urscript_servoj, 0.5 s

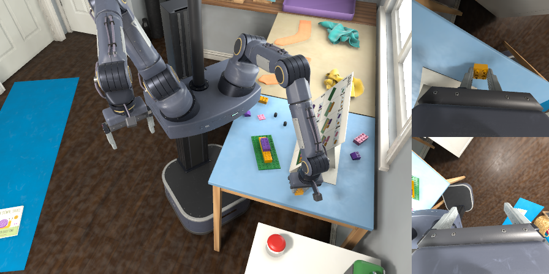R joints 9 -10 -11 102 -21 81 -18, 300 -401 1182, 0 0 -100, 0 -100 0, 110. L joints -18 76 -22 63 -1 56 -12, 560 108 815, -15 7 -99, -42 -91 0, 31. Torso joints 587. Base. Camera 956 -507 1886, -58 31 -75, 50 86 -3
servoj([0.1527, -0.1675, -0.1909, 1.7799, -0.3654, 1.4148, -0.3058]) # right
rq_move(0) # right
servoj([-0.3198, 1.3223, -0.3804, 1.1077, -0.0176, 0.9706, -0.2177]) # left
rq_move(184) # left
set_torso([0.587])
set_base([0.000, 0.000, 0.0000])

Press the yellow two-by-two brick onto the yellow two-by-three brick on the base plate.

servoj([0.1526, -0.1667, -0.1909, 1.7795, -0.3653, 1.4144, -0.3056]) # right
servoj([-0.4787, 1.0894, -0.4150, 1.6904, -0.0104, 0.6598, -0.1776]) # left
rq_move(255) # left
set_base([0.000, 0.000, -0.0004])
